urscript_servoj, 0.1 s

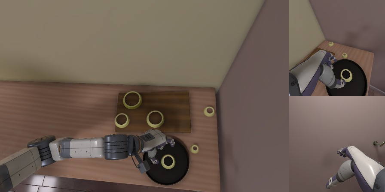R joints 33 11 -14 142 21 -79 97, 500 -62 483, 45 89 -8, 89 -44 8, 96, tips 15 -12 123, 21 106 124, 4 106 125, -13 107 122, -28 104 102. L joints -10 29 27 114 19 -73 56, 461 505 96, 35 -21 -91, -51 -86 0, 46, tips 15 -5 124, 15 -89 126, 6 -43 74, -10 -40 66, -21 -39 59. Torso joints 762. Camera 499 398 858, -20 37 -91, 96 26 -11
servoj([0.5837, 0.1896, -0.2371, 2.4756, 0.3583, -1.3772, 1.6862]) # right
rq_move(0) # right
set_thumb([0.015, -0.012, 0.123]) # right
set_index([0.021, 0.106, 0.124]) # right
set_middle([0.004, 0.106, 0.125]) # right
set_ring([-0.013, 0.107, 0.122]) # right
set_little([-0.028, 0.104, 0.102]) # right
servoj([-0.1767, 0.5040, 0.4768, 1.9954, 0.3345, -1.2810, 0.9761]) # left
rq_move(132) # left
set_thumb([0.015, -0.005, 0.124]) # left
set_index([0.015, -0.089, 0.126]) # left
set_middle([0.006, -0.043, 0.074]) # left
set_ring([-0.010, -0.040, 0.066]) # left
set_little([-0.021, -0.039, 0.059]) # left
set_torso([0.762])

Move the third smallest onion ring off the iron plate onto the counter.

servoj([-0.1693, 0.4593, 0.4268, 1.9558, 0.2727, -1.2208, 0.9868]) # left
rq_move(133) # left
set_index([0.015, -0.089, 0.125]) # left
set_middle([0.006, -0.044, 0.074]) # left
